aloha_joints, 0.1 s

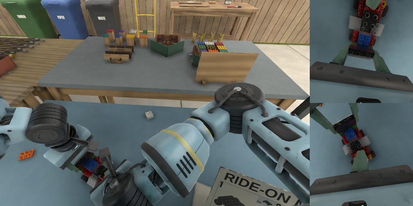R joints 108 2 -108 122 31 -79 -89, 353 118 832, 50 41 -77, 64 -77 1, 0. L joints 126 48 -114 124 83 -71 -48, 411 207 836, 1 0 -100, -83 56 -1, 63. Torso joints 390. Base. Head -7 46. Camera 200 -10 1295, 69 -8 -72, -12 -99 0
[2.201, 0.842, -1.998, 2.165, 1.456, -1.248, -0.844, 0.57, 1.887, 0.027, -1.891, 2.131, 0.535, -1.376, -1.545, 0.00, 0.390, 0.000, 0.000, 0.000, -0.120, 0.799]

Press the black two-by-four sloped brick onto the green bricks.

[2.196, 0.843, -2.000, 2.161, 1.456, -1.242, -0.848, 0.48, 1.887, 0.026, -1.891, 2.128, 0.535, -1.375, -1.546, 0.01, 0.390, 0.000, 0.000, 0.000, -0.118, 0.798]
